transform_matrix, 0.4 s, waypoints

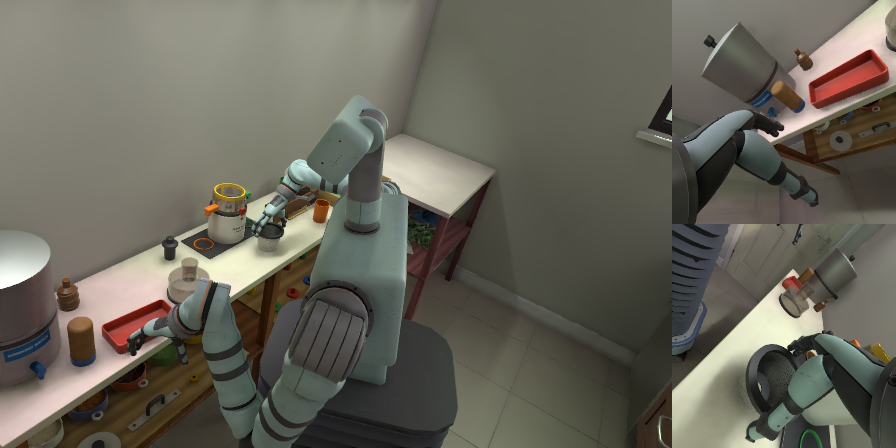R 317 -484 66, 1 2 -100, 56 83 3, 81, tips 13 -19 99, 18 97 100, 3 99 100. L 379 140 125, 0 0 -100, -100 0 0, 81, tips 13 10 103, 18 -89 104, 3 -89 105. Base. Camera 75 776 883, 3 -86 -50, -97 -14 19
right matrix: -0.826 0.564 0.013 0.317 0.564 0.825 0.025 -0.484 0.004 0.028 -1.000 0.066; gripper: 0.081; thumb: 0.013 -0.019 0.099; index: 0.018 0.097 0.100; middle: 0.003 0.099 0.100
left matrix: 0.000 -1.000 -0.001 0.379 -1.000 0.000 0.005 0.140 -0.005 0.001 -1.000 0.125; gripper: 0.081; thumb: 0.013 0.010 0.103; index: 0.018 -0.089 0.104; middle: 0.003 -0.089 0.105
base: 0.000 0.000 0.000

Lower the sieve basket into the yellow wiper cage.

right matrix: -0.826 0.564 0.013 0.317 0.564 0.826 0.024 -0.484 0.002 0.027 -1.000 0.062; thumb: 0.013 -0.017 0.100; index: 0.018 0.096 0.101; middle: 0.003 0.097 0.101
left matrix: 0.000 -1.000 -0.001 0.379 -1.000 0.000 0.001 0.141 -0.001 0.001 -1.000 0.125
